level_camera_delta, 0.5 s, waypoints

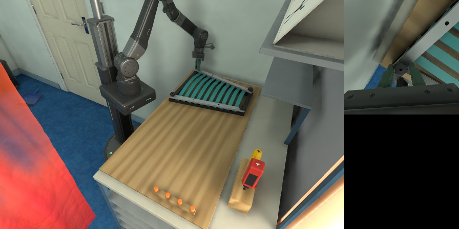R 186 682 1261, 0 100 0, 15 0 -99, 34. Base. Camera 745, 1 67 74, 100 -1 0

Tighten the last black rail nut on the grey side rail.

R500501500500507500466 B500500500
